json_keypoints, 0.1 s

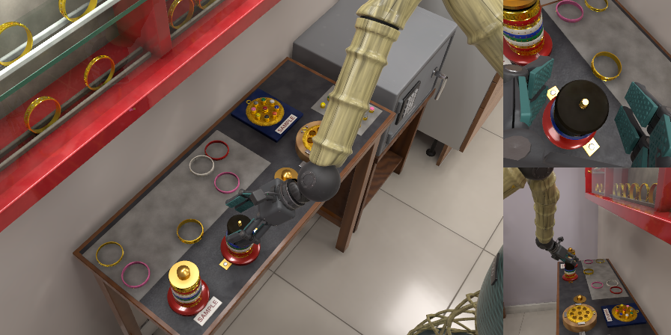R 726 9 115, 68 26 -69, 37 -93 1, 80. Base. Camera 479 608 1193, 20 -56 -80, -94 -34 0
{"arm": {"points": [644.2, -22.5, 197.0, 707.4, 55.3, 114.3, 744.1, -37.6, 115.2]}, "base": [0.0, 0.0, 0.000]}

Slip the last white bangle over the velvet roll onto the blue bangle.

{"arm": {"points": [661.1, -40.6, 228.6, 722.3, 38.1, 145.1, 760.5, -54.2, 146.0]}, "base": [0.1, 0.0, 0.000]}
